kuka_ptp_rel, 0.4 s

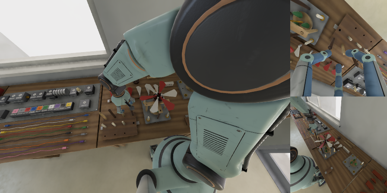R joints -44 16 119 -5 42 -48, 298 286 225, 1 -1 -100, -11 99 -1, 43, tips 0 -30 146, 25 15 146, -25 15 146. Torso joints 318. Base. Camera 35 200 754, 51 -7 -86, -15 -99 0

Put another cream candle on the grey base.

PTP_REL {A1 -6.79, A2 8.88, A3 3.16, A4 -1.91, A5 -11.70, A6 6.14}
GRIP(43.0)
